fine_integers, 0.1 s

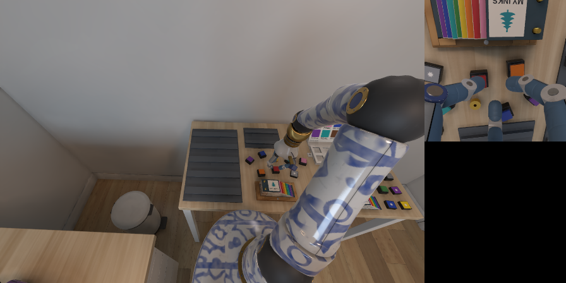R 426 -109 83, -4 11 -99, 52 85 8, 30, tips 0 -23 146, 20 12 146, -20 11 146. Base. Camera 16 153 743, 62 1 -78, 2 -100 0
42570,-10919,8311,-8332,-29588,-1481,2983,0,-2295,14605,1998,1187,14603,-1960,1116,14602,0,0,0

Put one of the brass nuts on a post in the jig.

44681,-11898,7770,-6322,-30385,-873,2734,0,-2176,14644,1918,1117,14642,-1703,998,14564,-21,-11,1
